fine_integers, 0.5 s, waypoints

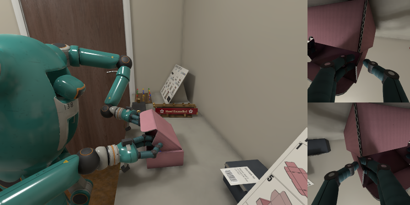R 480 -166 97, 92 39 -10, -38 92 8, 0, tips 0 -7 144, 12 6 146, -12 8 146. L 472 32 100, 92 -37 -9, 37 93 -9, 19, tips 0 19 146, 12 -17 146, -12 -16 147. Base. Camera 430 -646 425, 8 94 -33, 100 -9 -2
48038,-16647,9690,-2640,16596,3619,0,0,-734,14436,1152,576,14633,-1151,755,14610,47202,3185,9953,2458,16556,-3575,1857,0,1902,14554,1151,-1684,14638,-1152,-1646,14659,0,0,0

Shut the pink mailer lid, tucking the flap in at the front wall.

48155,-16705,9397,-2656,16648,3571,34,0,1166,13436,1152,-1510,13432,-1152,-1323,13499,43008,6162,10509,2451,16562,-3577,1837,0,1869,14563,1152,-1818,14627,-1151,-1656,14655,-4,29,-3
